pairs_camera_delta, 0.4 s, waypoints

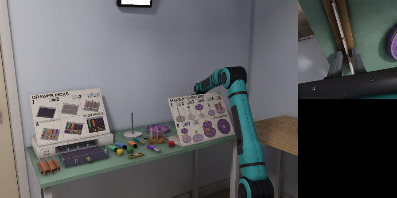R 378 138 2185, -2 96 28, -87 12 -47, 22. Base. Camera 618, -2 -98 -20

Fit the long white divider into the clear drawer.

position x=+0 y=+4 z=+1 rotation rx=+0.1 ry=+0.0 rz=+0.0 | base forward=+0 left=+0 turn_left=+0.0
